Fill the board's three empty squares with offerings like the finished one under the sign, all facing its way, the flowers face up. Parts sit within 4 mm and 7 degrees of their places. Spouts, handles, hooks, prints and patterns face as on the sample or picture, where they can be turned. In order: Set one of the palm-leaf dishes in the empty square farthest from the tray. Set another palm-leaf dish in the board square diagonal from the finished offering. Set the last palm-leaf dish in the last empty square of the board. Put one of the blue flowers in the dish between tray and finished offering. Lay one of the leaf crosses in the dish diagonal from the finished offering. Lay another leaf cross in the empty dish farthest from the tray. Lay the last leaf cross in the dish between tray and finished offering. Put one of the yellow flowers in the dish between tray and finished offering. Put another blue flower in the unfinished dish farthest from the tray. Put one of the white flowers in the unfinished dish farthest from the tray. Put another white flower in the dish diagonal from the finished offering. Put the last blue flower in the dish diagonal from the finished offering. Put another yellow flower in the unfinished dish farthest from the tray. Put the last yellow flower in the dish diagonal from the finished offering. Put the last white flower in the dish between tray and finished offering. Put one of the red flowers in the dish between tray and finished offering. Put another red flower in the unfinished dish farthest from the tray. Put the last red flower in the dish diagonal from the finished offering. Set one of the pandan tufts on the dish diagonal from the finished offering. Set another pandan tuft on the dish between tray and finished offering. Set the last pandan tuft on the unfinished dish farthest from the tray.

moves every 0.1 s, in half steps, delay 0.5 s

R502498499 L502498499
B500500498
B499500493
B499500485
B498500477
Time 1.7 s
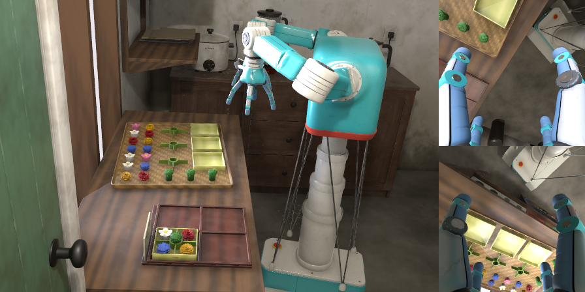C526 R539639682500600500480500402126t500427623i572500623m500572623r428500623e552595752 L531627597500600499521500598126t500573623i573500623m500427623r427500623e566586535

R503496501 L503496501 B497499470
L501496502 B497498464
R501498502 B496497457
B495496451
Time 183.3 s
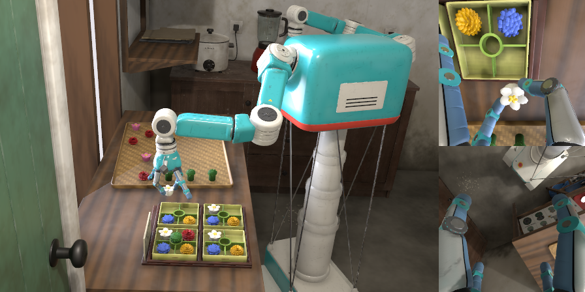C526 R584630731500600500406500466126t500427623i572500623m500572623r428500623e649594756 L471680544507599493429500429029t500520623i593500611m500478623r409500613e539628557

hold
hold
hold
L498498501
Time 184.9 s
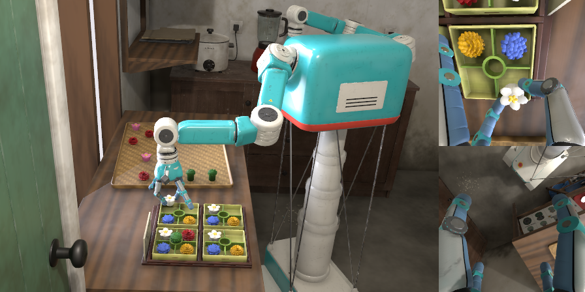C526 R584630731500600500406500466126t500427623i572500623m500572623r428500623e649594756 L472684538507599492429500429029t500520623i593500611m500478623r409500613e539628557

hold
L500498500
hold
Lt500499500r498500499
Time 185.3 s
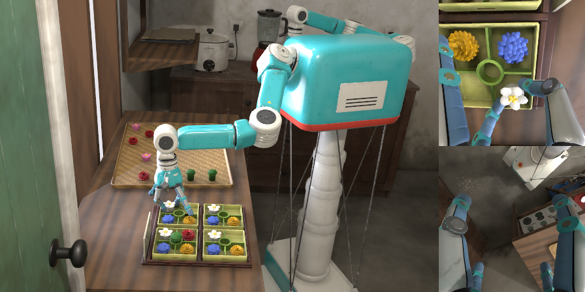C526 R584630731500600500406500466126t500427623i572500623m500572623r428500623e649594756 L472689538507599493429500429029t500520623i593500611m500478623r409500613e539630558

Lm500501500r499500500
Lt500501500m500499500
Lt500502500m500497500
Lt500503500m500496500
Lm500497500
Lt500503500i501500499m500499500r497500498
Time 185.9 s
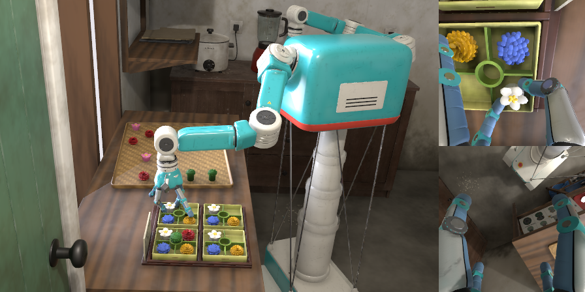C526 R584630731500600500406500466126t500427623i572500623m500572623r428500623e649594756 L473690538507599492429500429029t500520623i593500611m500478623r409500613e539630558

Li502500498r495500496
L500496500
L500480500i503500497r496500496e502508504
L499462503501502502500e500512504
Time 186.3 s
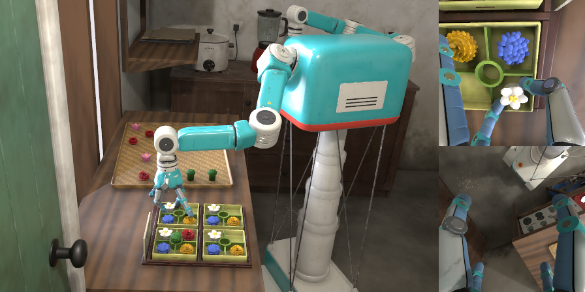C526 R584630731500600500406500466126t500427623i572500623m500572623r428500623e649594756 L473690538507599492429500429033t500522623i593500611m500476623r410500614e539630558

L490456519503510501500r498500498e496500502
L479458538500520500500i502500498r497500497e487490498
L469468557499528498500e479492499
L465482566500532500500e473500505
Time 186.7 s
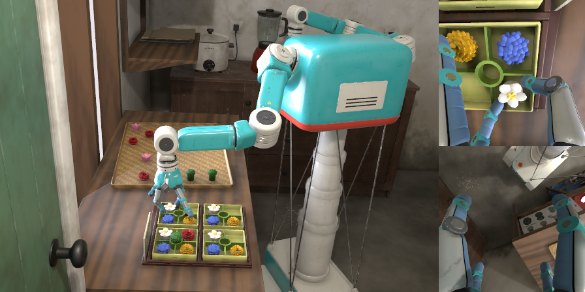C526 R584630731500600500406500466126t500427623i572500623m500572623r428500623e649594756 L473690538507599492429500429038t500525623i593500612m500474623r407500611e539630558

L462490570500532500500i502500498
L464494569500532500500i502500498
L463498567500534500500
L461498568500534500500
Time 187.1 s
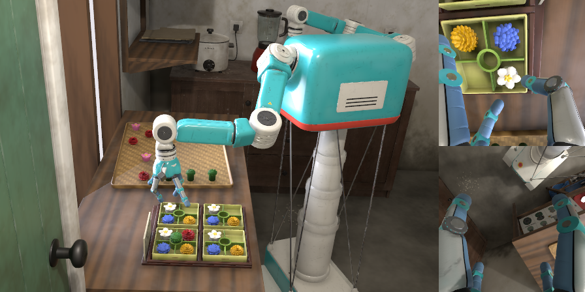C526 R584630731500600500406500466126t500427623i572500623m500572623r428500623e649594756 L470681542506600493424500435038t500525623i593500612m500475623r407500611e538630558

L462498570501534502500
L464498569501532502500i504500497e460508519
L461496568500532500500e456500519
L463496567500532500500e455490517
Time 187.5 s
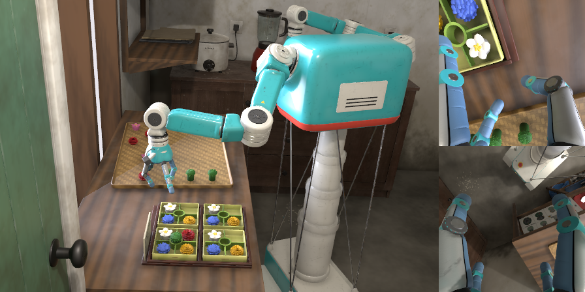C526 R584630731500600500406500466126t500427623i572500623m500572623r428500623e649594756 L462679557505599491411500455038t500525623i591500613m500475623r407500611e532630559

L468498560500530500500i503500497
L472498551501524502500i503500497
L479498538503516501500i503500497
L485498528502508499500i502500498
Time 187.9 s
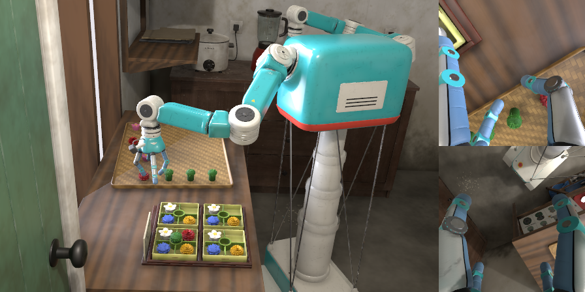C526 R584630731500600500406500466126t500427623i572500623m500572623r428500623e649594756 L453679572502599490402500479038t500525623i590500614m500475623r407500611e523631563

L493498513
hold
Li502500498
Li504500496
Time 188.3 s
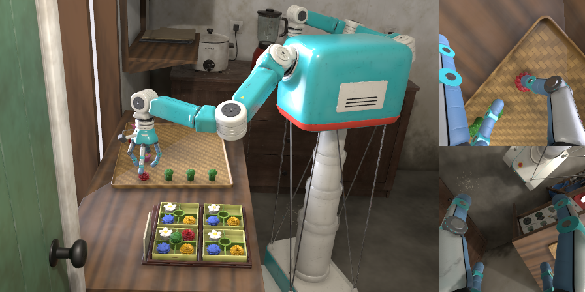C526 R584630731500600500406500466126t500427623i572500623m500572623r428500623e649594756 L446679585500599490400500501038t500525623i593500612m500475623r407500611e514629566

L500498500
hold
L500502500500508500500t500504500m500496500
L501508497500522500500
L501514497498530501500
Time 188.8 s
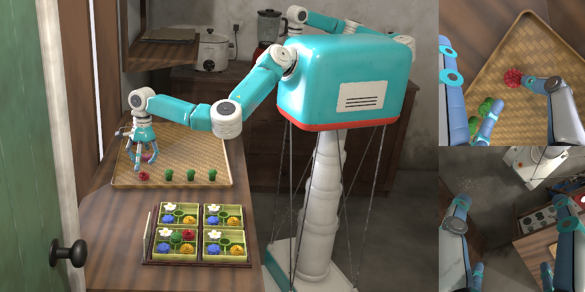C526 R584630731500600500406500466126t500427623i572500623m500572623r428500623e649594756 L444679589500600490400500505038t500525623i591500613m500475623r407500611e511629568

L504516498499532503500
L504516498501532502500
L503516496500532500500
L501522497500524500500
L500532500
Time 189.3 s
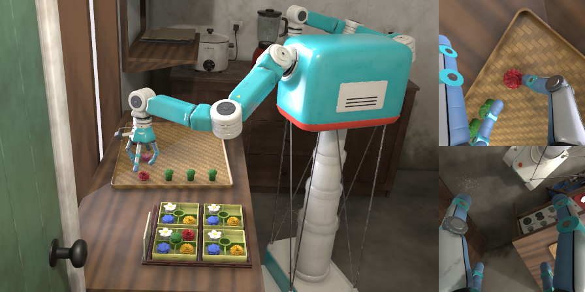C526 R584630731500600500406500466126t500427623i572500623m500572623r428500623e649594756 L444680589499600490401500513043t500528623i592500612m500472623r407500611e512629568

L500536500500502500500
L500528500
L500516500
hold
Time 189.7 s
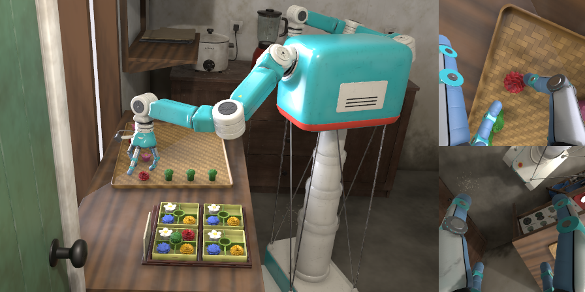C526 R584630731500600500406500466126t500427623i572500623m500572623r428500623e649594756 L444684588496599490407500536045t500529623i592500612m500471623r407500611e513628567

hold
L500498500
hold
Lt500494500m500505500r497500497
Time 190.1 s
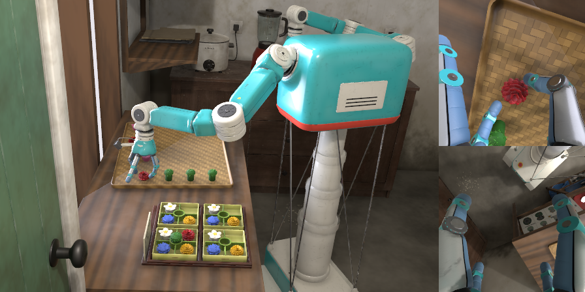C526 R584630731500600500406500466126t500427623i572500623m500572623r428500623e649594756 L444691588496599491409500541045t500529623i592500612m500471623r407500611e513631568

hold
Lt500494500m500505500
Lt500494500m500506500
Lt500494500m500505500
Lt500494500m500506500
Lt500498498i504500497m500504498r497500497
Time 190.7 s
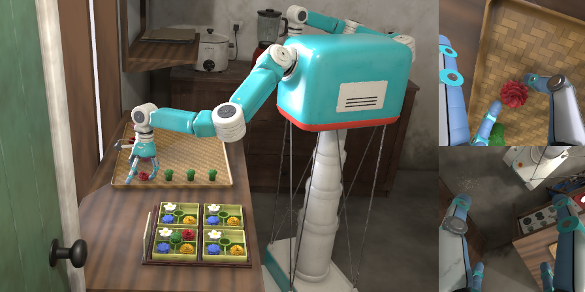C526 R584630731500600500406500466126t500427623i572500623m500572623r428500623e649594756 L444692588496599491409500541044t500528623i592500612m500471623r407500611e513631568

Li502500498r498500499
L502488499i501500499r499500499e502502499
L502468499t500498499e502494495
L508450489500502500500i497500502e508478485
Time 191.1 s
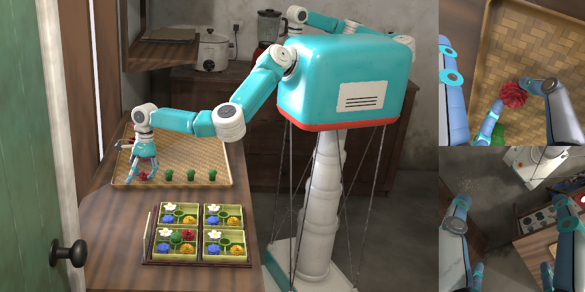C526 R584630731500600500406500466126t500427623i572500623m500572623r428500623e649594756 L444692588496599491409500541032t500521624i592500612m500476624r407500612e513631568

L522438473500506500500r502500502e524466472
L540446452500510500500e547472464
L558466429500516500500e574504468
L567484417500518500500i499500501r500500499e588530479
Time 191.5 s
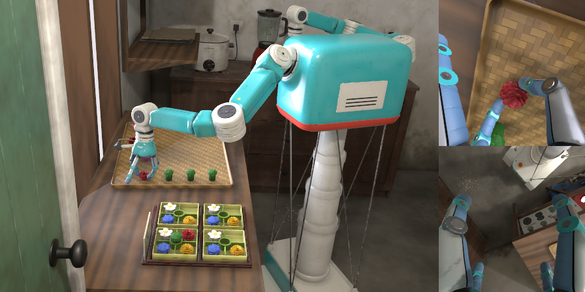C526 R584630731500600500406500466126t500427623i572500623m500572623r428500623e649594756 L444691588496599491409500541031t500521623i593500611m500477623r407500611e514631568

L571494415500518500500e590524482
L571498415500518500500e587516486
L568500415500518500500e583522495
L570500414500518500500e578522502
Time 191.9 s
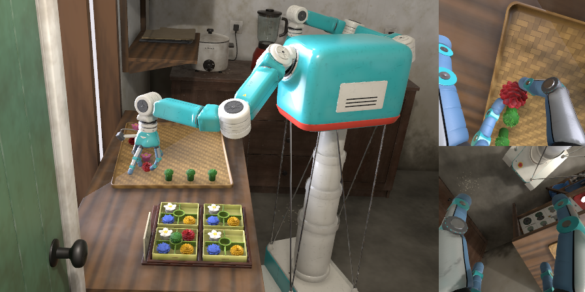C526 R584630731500600500406500466126t500427623i572500623m500572623r428500623e649594756 L449680583496599491410500544030t500521623i591500613m500478623r407500612e519626562

L569500416500518500500e572522508
L566502423498516501500e562520510
L557508432498514501500e549518511
L545512447500512500500e536510508
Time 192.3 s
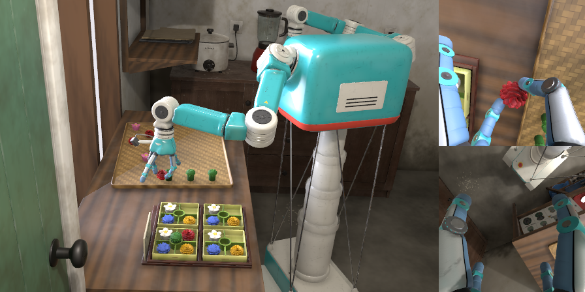C526 R584630731500600500406500466126t500427623i572500623m500572623r428500623e649594756 L464678565494600492417500556030t500521623i590500614m500478623r410500614e538631558

L531514464e522504504
L517510480499502498500
L507506492
hold
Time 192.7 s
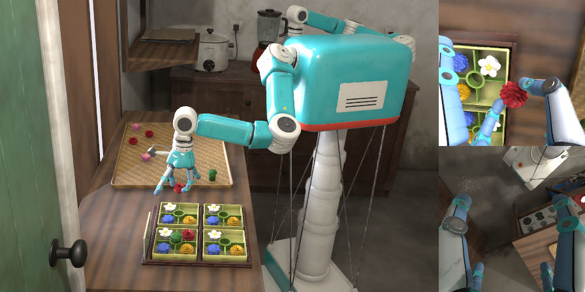C526 R584630731500600500406500466126t500427623i572500623m500572623r428500623e649594756 L479679547493599493425499567030t500521623i590500614m500478623r411500615e554635559

hold
hold
L499506503
L498516505
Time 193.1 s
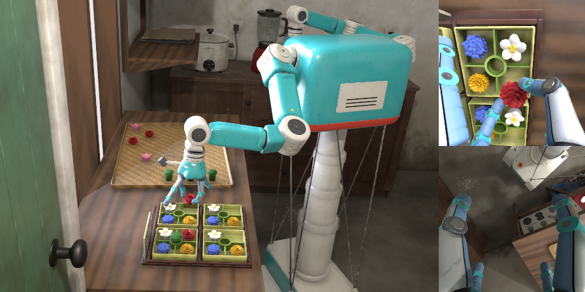C526 R584630731500600500406500466126t500427623i572500623m500572623r428500623e649594756 L487682538493600493429500571030t500521623i590500614m500478623r411500615e560637560

L499524503
L500528500e498524514
L500524500e497530520
L500518500e498526517
L500508500
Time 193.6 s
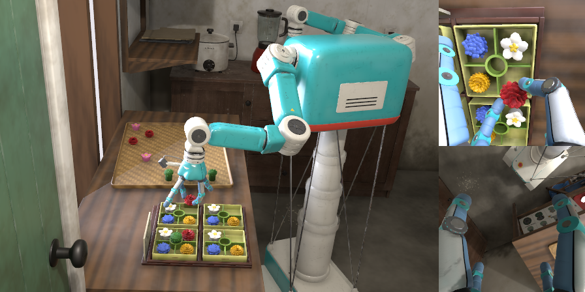C526 R584630731500600500406500466126t500427623i572500623m500572623r428500623e649594756 L487683538493600493429500571030t500521623i590500614m500478623r411500615e560637560

hold
L500498500
hold
Lm500502500r497500498
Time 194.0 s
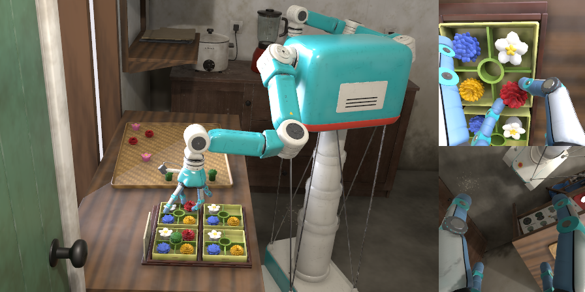C526 R584630731500600500406500466126t500427623i572500623m500572623r428500623e649594756 L487688538493600493429500571030t500521623i590500614m500478623r411500615e559641563

Lt500499500m500501500r499500499
Lt500501500m500499500r499500500
Lt500503500m500498500
Lm500498500
Lr500500501
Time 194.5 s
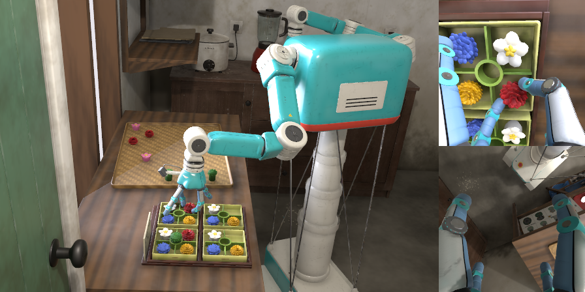C526 R584630731500600500406500466126t500427623i572500623m500572623r428500623e649594756 L487690539493600493429500571030t500521623i590500614m500478623r411500615e559643564

L502494499t500502500i503500498r497500498
L502478499i505500496m500499500r495500496
L497460504500502500500i505500496r495500496
L485454528501510502500i503500497
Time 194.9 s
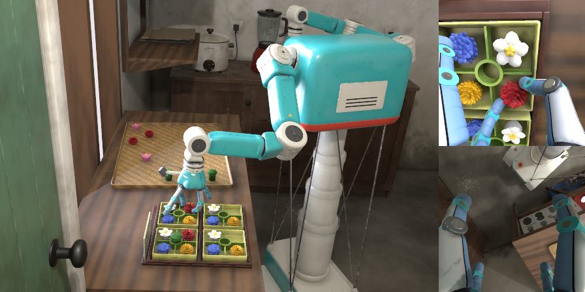C526 R584630731500600500406500466126t500427623i572500623m500572623r428500623e649594756 L487690539493600493429500571033t500523623i590500614m500476623r411500615e559643564

L471458553500520500500i503500497r497500497e482496496
L459472578500530500500i503500497e471506501
L453486590500534500500r498500498e463510503
L452494593500534500500r497500497e458510506
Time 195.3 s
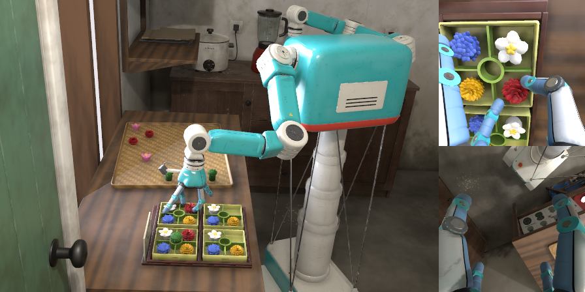C526 R584630731500600500406500466126t500427623i572500623m500572623r428500623e649594756 L487687539493600493429500571037t500525623i593500611m500475623r408500612e559642564

L450496594500534500500e450512508
L452496593500534500500e447510510
L450498594501536502500e441510513
L450498594501536502500e438508515
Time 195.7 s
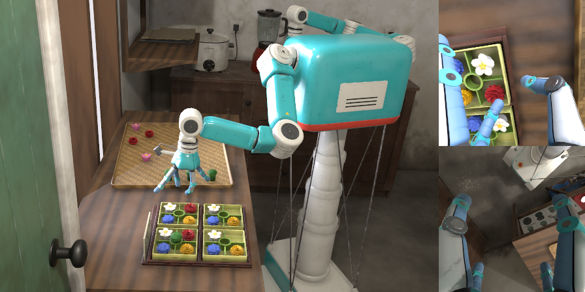C526 R584630731500600500406500466126t500427623i572500623m500572623r428500623e649594756 L480680552492600494443500582037t500525623i593500611m500475623r406500611e555641562

L452498593500534500500e433508519
L452496593500534500500e429500519
L450496594500534500500e427480511
L452496593500534500500e427478516
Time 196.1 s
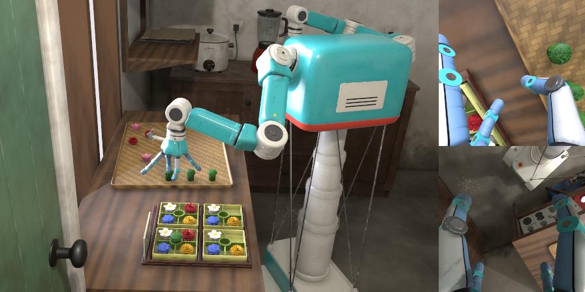C526 R584630731500600500406500466126t500427623i572500623m500572623r428500623e649594756 L469679573491600496466500594037t500525623i593500611m500475623r406500611e545643564

L452496593503534501500e425490530
L451498591503534501500e427498541
L452498593501536502500e427496545
L450496594500536500500e428494551
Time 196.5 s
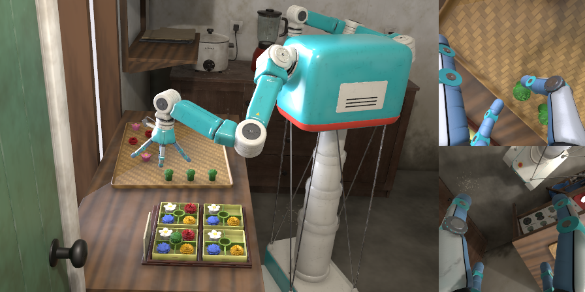C526 R584630731500600500406500466126t500427623i572500623m500572623r428500623e649594756 L458679593490599499492501600037t500525623i593500611m500475623r406500611e530644568

L452496593500534500500e429492558
L450496594501534502500e433490562
L452498593501534502500e438488566
L452496593501536502500e439486573
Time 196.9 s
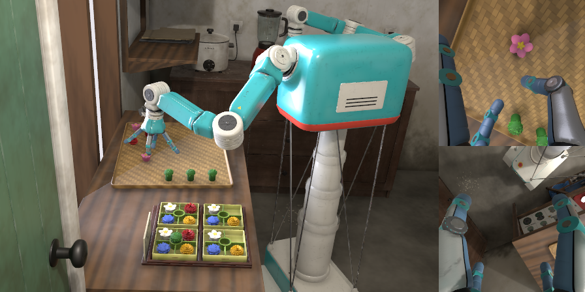C526 R584630731500600500406500466126t500427623i572500623m500572623r428500623e649594756 L447679614490600502518500598037t500525623i593500611m500475623r406500611e514641574

L453496590500534500500e443486577
L457496581500530500500
L464496569501524502500
L474496550503514501500
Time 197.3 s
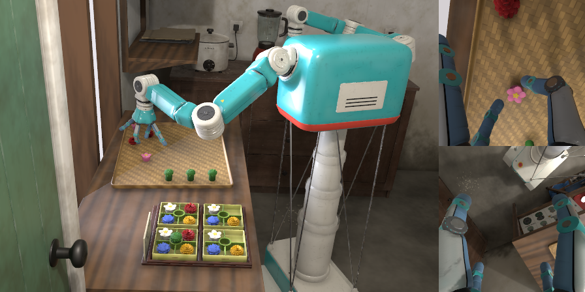C526 R584630731500600500406500466126t500427623i572500623m500572623r428500623e649594756 L436679635491600504544500590037t500525623i593500611m500475623r406500611e498639586

L482496534
L491498518
hold
hold
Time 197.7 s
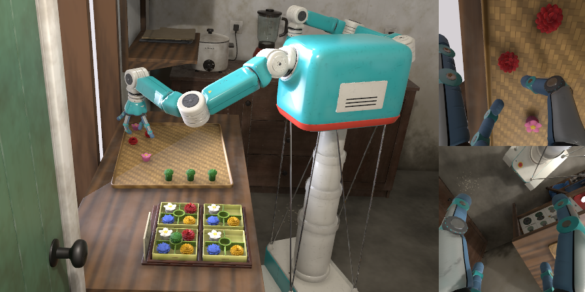C526 R584630731500600500406500466126t500427623i572500623m500572623r428500623e649594756 L426679654492600506564501577037t500525623i593500611m500475623r406500611e485635603

hold
hold
hold
L501498497
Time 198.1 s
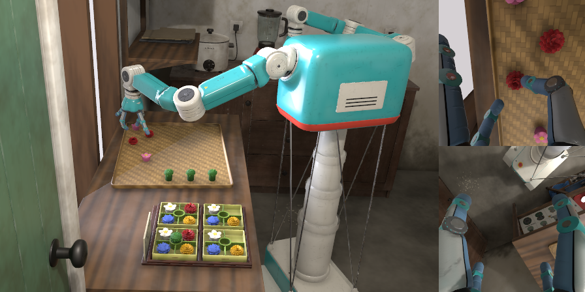C526 R584630731500600500406500466126t500427623i572500623m500572623r428500623e649594756 L422679661493600507567500574037t500525623i593500611m500475623r406500611e481634611

L503498496
hold
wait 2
L501520497t500505500m500496500
L500542496
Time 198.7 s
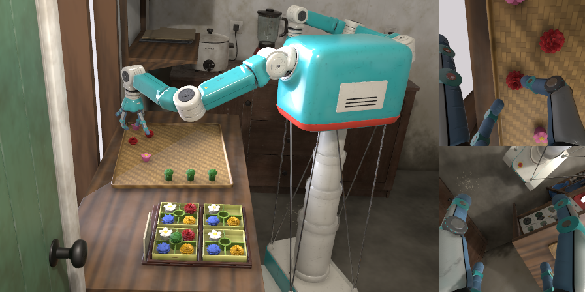C526 R584630731500600500406500466126t500427623i572500623m500572623r428500623e649594756 L422679660493599507567500574037t500525623i593500611m500475623r406500611e481634611

L499548494t500504500m500496500e510524506
L500542496e511524508
L501536497
L499524498
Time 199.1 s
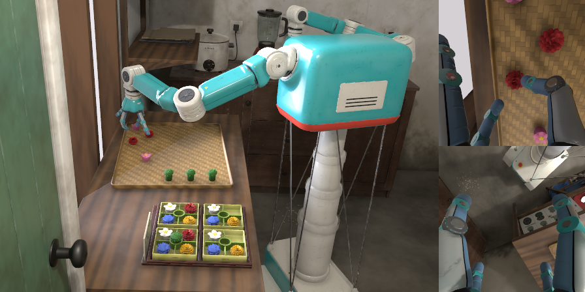C526 R584630731500600500406500466126t500427623i572500623m500572623r428500623e649594756 L422680660492599507567500574037t500525623i593500611m500475623r406500611e481634610

L500512500
hold
hold
hold
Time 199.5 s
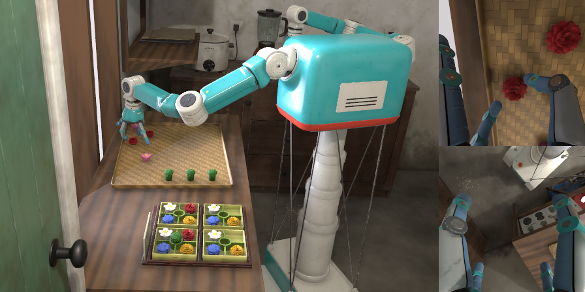C526 R584630731500600500406500466126t500427623i572500623m500572623r428500623e649594756 L423690659493600507567500574046t500530623i593500611m500471623r406500611e483638611

Lt500495500i503500497m500505500r497500498
hold
Lm500505500
Lt500495500m500505500
L501498497t500495500m500505500
Lm500505500
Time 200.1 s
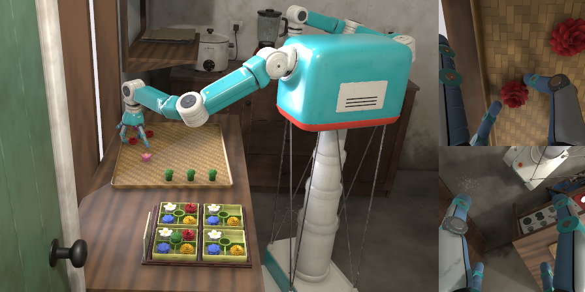C526 R584630731500600500406500466126t500427623i572500623m500572623r428500623e649594756 L422693659493599507567500574046t500530623i593500611m500470623r406500611e484639612

Lt500499500m500502500
Lt500498499i502500498m500504498r502500502
L500486500i501500499r504500503
L502468499t500496499m500505498
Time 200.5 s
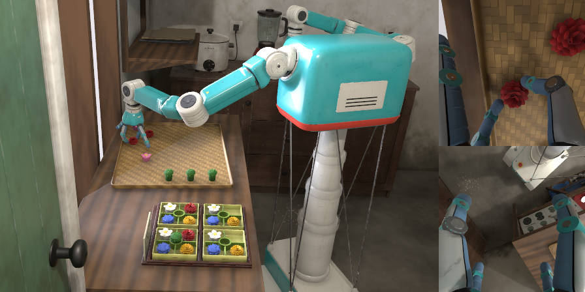C526 R584630731500600500406500466126t500427623i572500623m500572623r428500623e649594756 L422693659493599507567500574036t500524623i593500612m500476623r404500609e484639612

L507450487500498500500i501500499
L518440470500492500500r502500502
L532446449500486500500t500497499r502500502e519492442
L547464426500478500500e536504427
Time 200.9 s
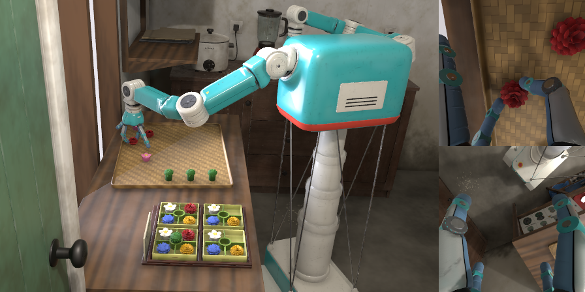C526 R584630731500600500406500466126t500427623i572500623m500572623r428500623e649594756 L422693659493599507567500574031t500522623i592500612m500478623r404500609e484639612

L556484412499474498500e549510418
L557492407499474498500e559514419
L557498407500474500500
L556498409500474500500
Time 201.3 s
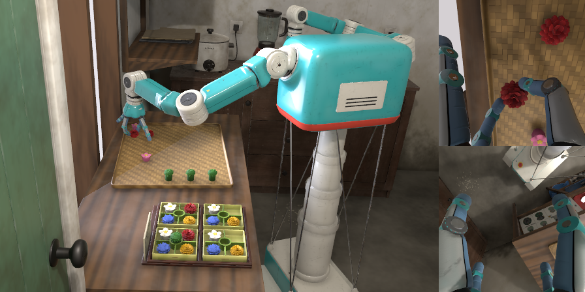C526 R584630731500600500406500466126t500427623i572500623m500572623r428500623e649594756 L425682655492599507564500577030t500521623i591500613m500478623r408500612e484636607

L556500409499474498500
L558500409499474498500e576508442
L556500409500474500500e581510448
L556498409500474500500e581504453
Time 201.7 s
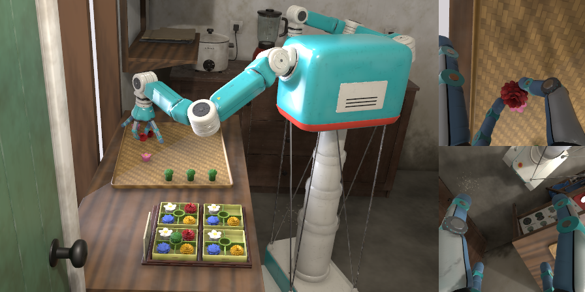C526 R584630731500600500406500466126t500427623i572500623m500572623r428500623e649594756 L437679636491599505548500588030t500521623i590500614m500478623r410500613e494638590

L556498409499474498500e583498456
L558500409499472498500e584496463
L556500409500472500500e587494468
L556500409500474500500e585492473
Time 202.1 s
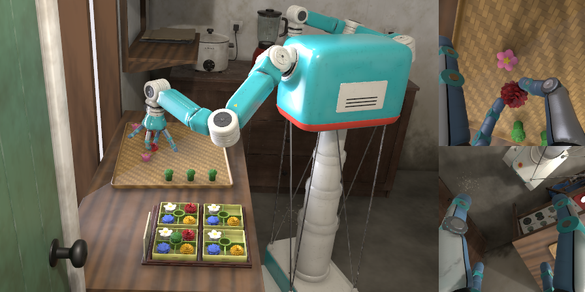C526 R584630731500600500406500466126t500427623i572500623m500572623r428500623e649594756 L450679616490599503530500595029t500521623i590500614m500479623r410500613e510639575

L556500409499474498500e584490479
L556500409499474498500e578488484
L556498409500474500500e579486488
L558498409500474500500e575502501
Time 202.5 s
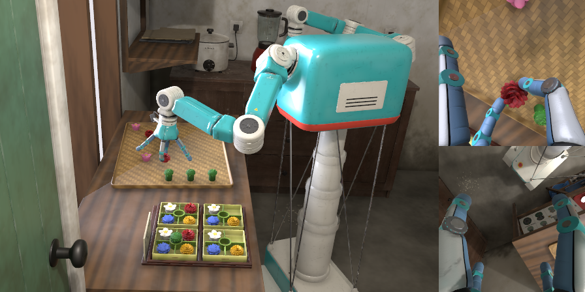C526 R584630731500600500406500466126t500427623i572500623m500572623r428500623e649594756 L462679596490599501510500600029t500521623i590500614m500479623r410500613e529639565

L558498409500474500500e566514513
L556500409500474500500e560506511
L556500409499474498500e551506512
L556500409499474498500e541510514
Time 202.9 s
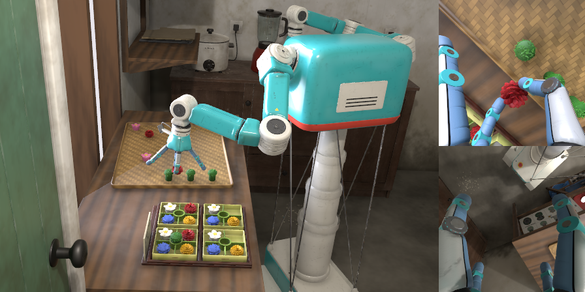C526 R584630731500600500406500466126t500427623i572500623m500572623r428500623e649594756 L475679576490599499489500599029t500521623i590500614m500479623r410500613e547637560

L556500409500472500500e538502512
L556498409500472500500e534492505
L558498409499474498500e523502509
L556500409499474498500e514504506
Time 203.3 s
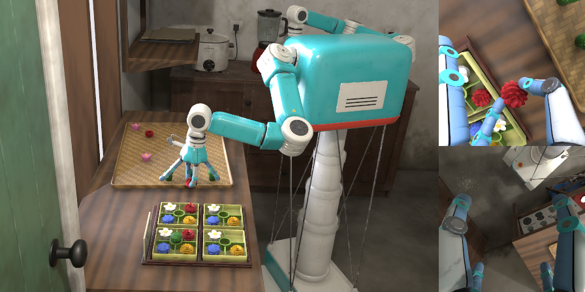C526 R584630731500600500406500466126t500427623i572500623m500572623r428500623e649594756 L487679556490599497470500595029t500521623i590500614m500479623r410500613e563638561

L555502410500474500500e513492500
L556500409498474501500e505494497
L555500415498476501500e497500499
L545506427500482500500e493496495
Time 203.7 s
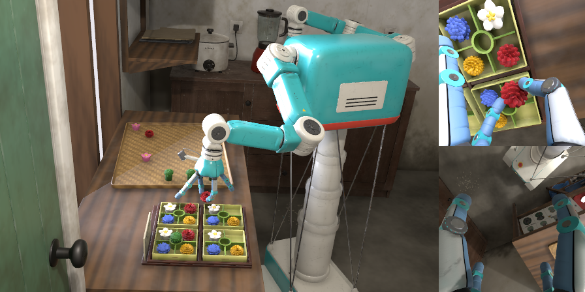C526 R584630731500600500406500466126t500427623i572500623m500572623r428500623e649594756 L500679536491600495451500587029t500521623i590500614m500479623r410500613e571638564

L534508444499488498500e492492493
L524510460
L515510476
hold
